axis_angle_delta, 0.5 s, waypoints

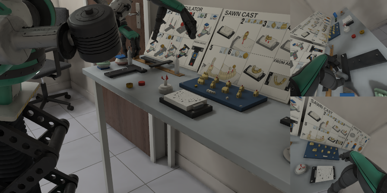R 550 8 240, 0 0 -100, 100 0 0, 96, tips 15 -12 123, 21 106 124, 4 106 125, -13 107 122, -28 104 102. L 418 465 67, -1 -2 -100, -74 67 0, 28, tips 15 -25 125, 24 -68 125, 6 -68 126, -10 -40 64, -22 -39 58. Base. Camera 401 -904 428, 5 92 -39, 100 -8 -5

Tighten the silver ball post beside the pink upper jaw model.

right position: 0.0 0.0 0.0; rotation: 0.35 -0.93 0.15 0.1; thumb: 0.0 0.0 0.0
left position: 0.0 0.1 0.0; rotation: 0.01 0.02 1.00 64.7; gripper: 2.7; thumb: 0.0 -0.1 0.0; index: 0.0 0.0 0.0; middle: 0.0 0.0 0.0; ring: 0.0 0.0 0.1; little: 0.0 0.0 0.2
base: 0.0 0.0 0.0
